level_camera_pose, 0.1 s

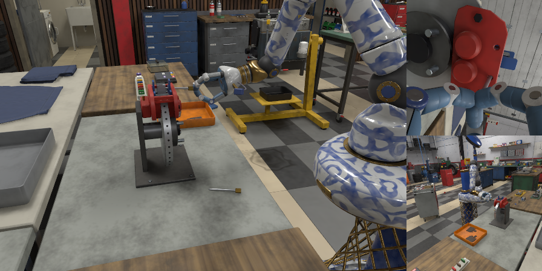R -31 295 880, -95 23 -23, -29 -90 32, 0, tips 0 -6 134, 7 4 133, -7 4 133. Base. Camera 1318, 0 46 89, 100 1 0
R492574470405523477471410532000t500500500i500500500m500500500 B500500500

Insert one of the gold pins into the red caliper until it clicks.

Rt500503498i497498498m504497497
